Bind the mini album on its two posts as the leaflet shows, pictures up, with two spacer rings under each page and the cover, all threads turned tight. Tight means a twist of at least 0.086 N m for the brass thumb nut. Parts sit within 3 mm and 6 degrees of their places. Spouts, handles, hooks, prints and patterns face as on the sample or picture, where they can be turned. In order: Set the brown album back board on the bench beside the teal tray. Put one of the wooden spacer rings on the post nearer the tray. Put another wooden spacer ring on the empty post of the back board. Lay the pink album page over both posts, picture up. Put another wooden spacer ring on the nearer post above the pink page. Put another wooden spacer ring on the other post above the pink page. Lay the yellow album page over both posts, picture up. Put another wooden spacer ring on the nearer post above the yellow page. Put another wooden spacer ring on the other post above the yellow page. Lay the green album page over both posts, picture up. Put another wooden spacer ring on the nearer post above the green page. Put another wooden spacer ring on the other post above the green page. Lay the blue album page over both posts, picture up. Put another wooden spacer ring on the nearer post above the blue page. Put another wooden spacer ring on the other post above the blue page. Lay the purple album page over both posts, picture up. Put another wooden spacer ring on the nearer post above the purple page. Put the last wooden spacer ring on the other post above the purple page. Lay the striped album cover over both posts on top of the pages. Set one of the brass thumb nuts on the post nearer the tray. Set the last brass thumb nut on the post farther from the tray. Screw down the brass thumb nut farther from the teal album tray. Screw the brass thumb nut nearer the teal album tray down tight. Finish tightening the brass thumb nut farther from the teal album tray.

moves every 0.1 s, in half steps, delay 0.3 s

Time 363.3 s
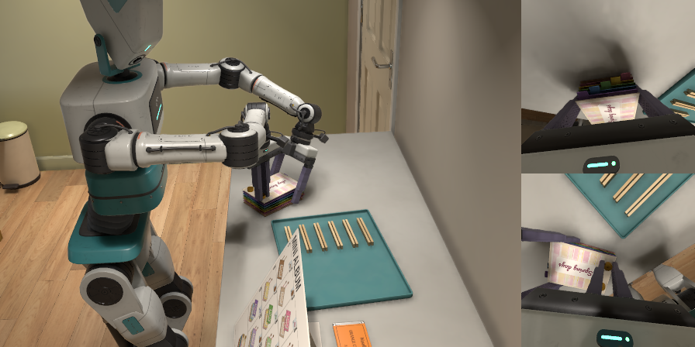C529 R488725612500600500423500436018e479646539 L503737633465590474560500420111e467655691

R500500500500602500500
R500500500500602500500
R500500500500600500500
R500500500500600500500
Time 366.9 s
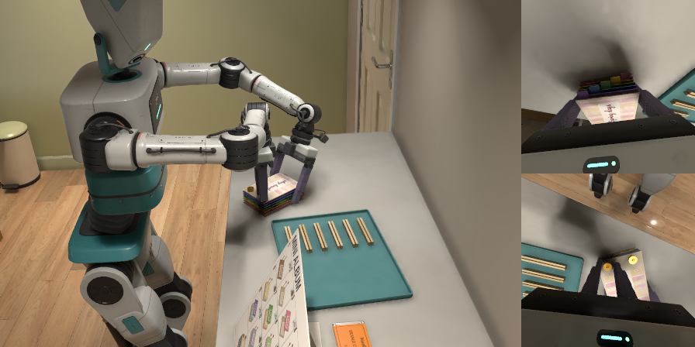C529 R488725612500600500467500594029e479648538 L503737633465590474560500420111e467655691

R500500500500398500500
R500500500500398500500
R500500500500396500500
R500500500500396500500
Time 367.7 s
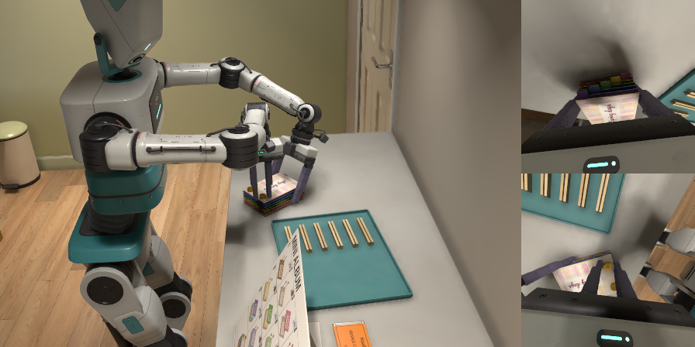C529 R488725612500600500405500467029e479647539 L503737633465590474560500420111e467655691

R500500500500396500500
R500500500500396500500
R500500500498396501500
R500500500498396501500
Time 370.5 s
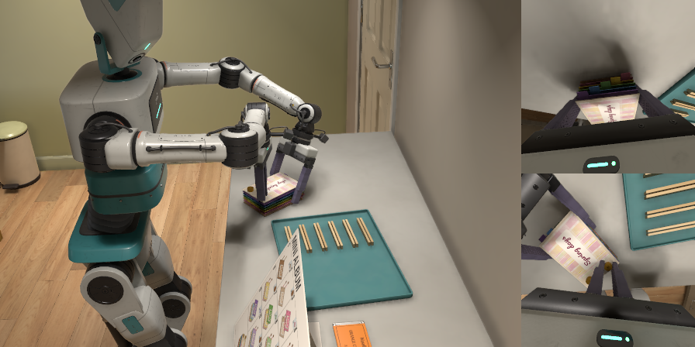C529 R488725612500600500469500405018e479647539 L503737633465590474560500420111e467655690

R500500500500604500500
R500500500500604500500
R500500500500604500500
R500500500500602500500
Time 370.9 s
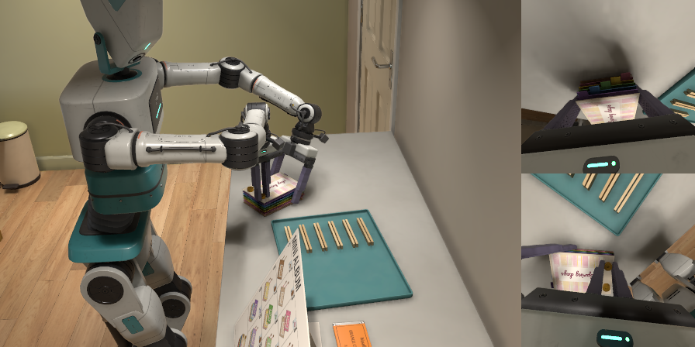C529 R488725612500600500411500454018e479647538 L503737633465590474560500420111e467654690

R500500500500602500500
R500500500500604500500
R500500500500604500500
R500500500500604500500e500496497
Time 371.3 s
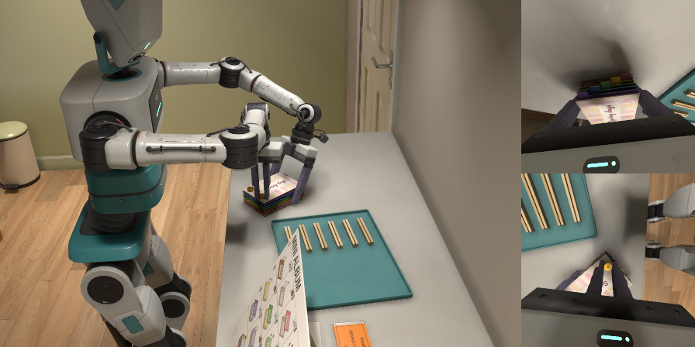C529 R488726612500600500405500530018e479647538 L503737633465590474560500420111e467654690

R500498500500604500500
R500498500500602500500
R503500500500602500500
R502500499500604500500
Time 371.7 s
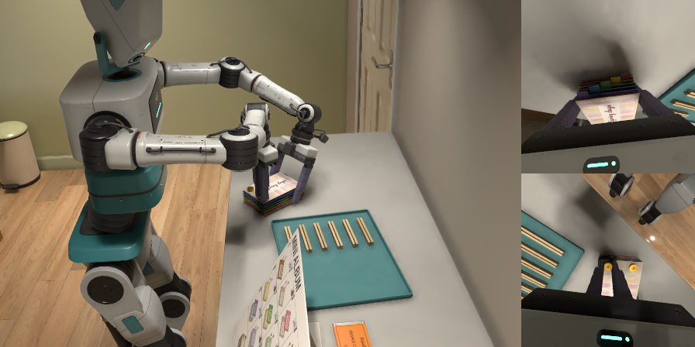C529 R488726612500600500454500589018e479647538 L503737633465590474560500420111e467655690

R500498500500604500500
R500498500500604500500
R500498500500604500500
R498500501500602500500
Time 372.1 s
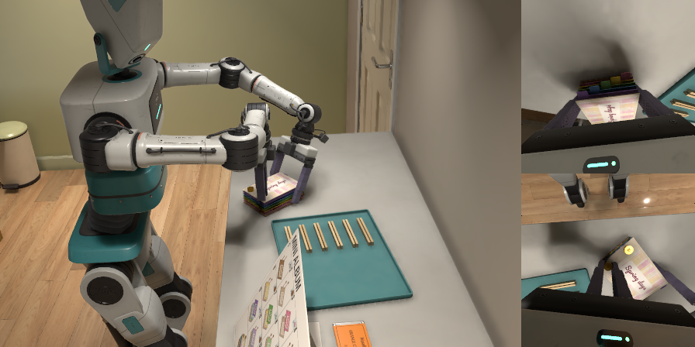C529 R488726612500600500531500595018e479648538 L503737633465590474560500420111e467655691

R500500500500596500500
R500498500500560500500
hold
R500500500500504500500
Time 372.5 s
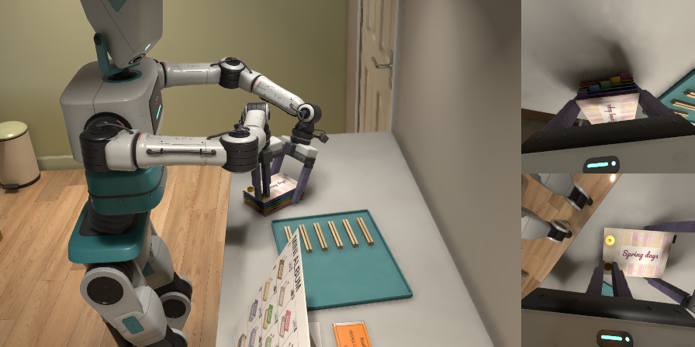C529 R488726612500600500589500546018e479649538 L503737633465590474560500420111e467655691

hold
hold
R500498500
R500498500500498500511
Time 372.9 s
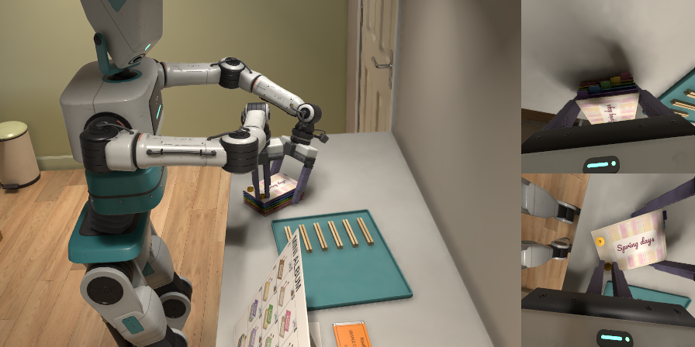C529 R488726612500600500598500520018e479649538 L503737633465590474560500420111e467655691

hold
R500498500500500500500
hold
R500500500
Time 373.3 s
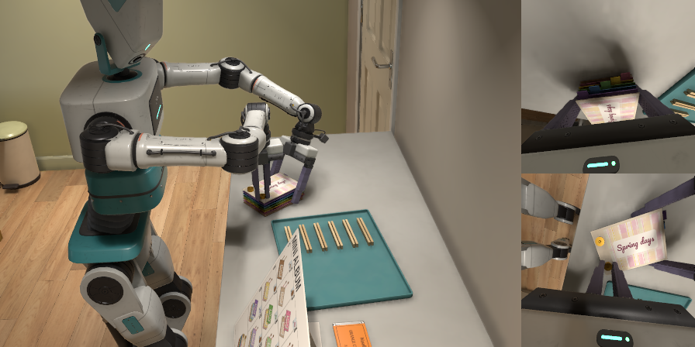C529 R488726612500600500598500521018e479649538 L503737633465590474560500420111e467655691

hold
R500502500500492500500
R500500500500456500500
R500500500500418500500
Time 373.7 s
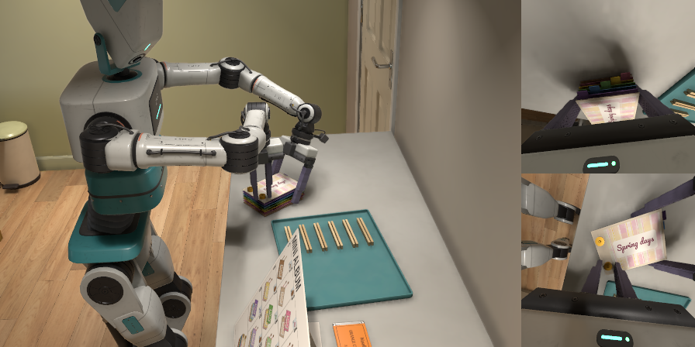C529 R488725612500600500598500521029e479649538 L503737633465590474560500420111e467655691

R500500500500400500500
R500500500500398500500
R498500501500398500500
R498500501500396500500
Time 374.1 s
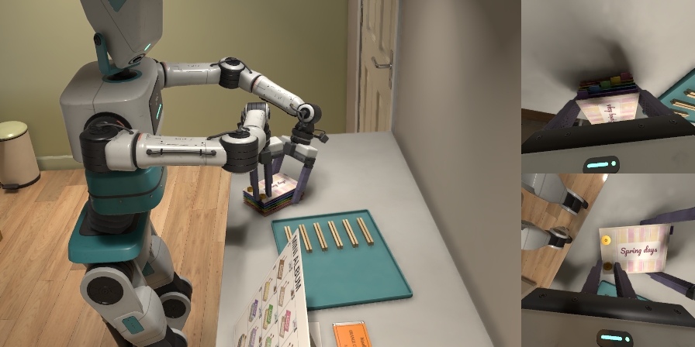C529 R488725612500600500586500551029e479649538 L503737633465590474560500420111e467655691

R500500500500396500500
R500500500500396500500
R500500500500396500500
R500500500500398500500
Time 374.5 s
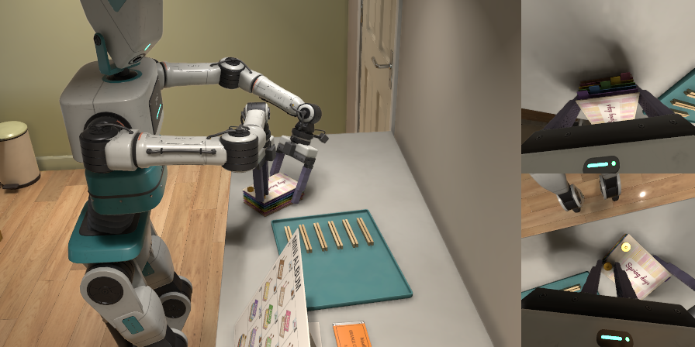C529 R488725612500600500525500597029e479648538 L503737633465590474560500420111e467655691

R500500500500398500500
R500500500500396500500
R500500500500396500500
R500500500500396500500
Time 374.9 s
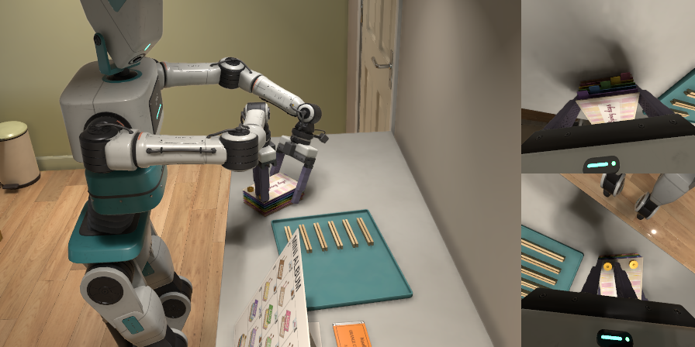C529 R488725612500600500450500586029e479648538 L503737633465590474560500420111e467655691

R500500500500396500500
R500500500500398500500
R502500499500398500500
R502500499500396500500
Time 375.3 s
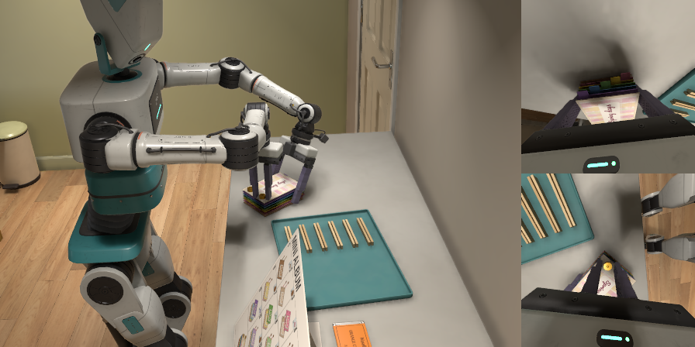C529 R488725612500600500403500525029e479647538 L503737633465590474560500420111e467655691

R500500500500396500500
R500500500500398500500
R500500500500398500500
R500500500500396500500
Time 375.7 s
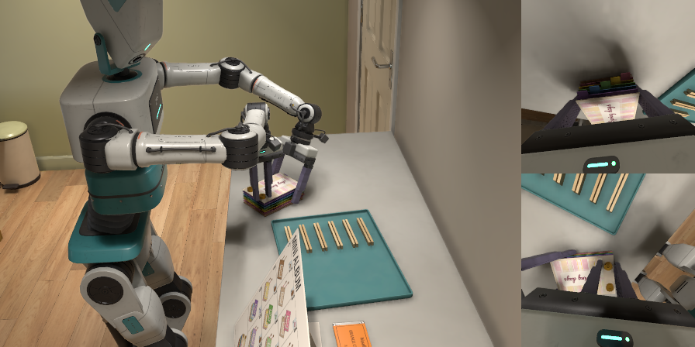C529 R488725612500600500414500449029e479647538 L503737633465590474560500420111e467655691

R500500500500396500500
R500500500498396501500
R500500500498398501500
R498500501500398500500e500490500
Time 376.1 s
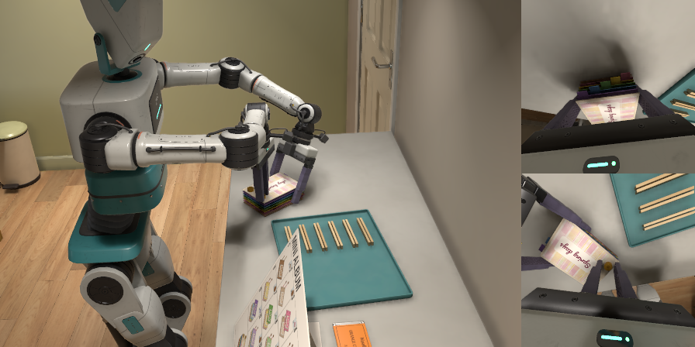C529 R488725612500600500475500403029e479647538 L503737633465590474560500420111e467655691

R498500501502396499500
R500500500500404500500
R502500499500440500500
R500500500
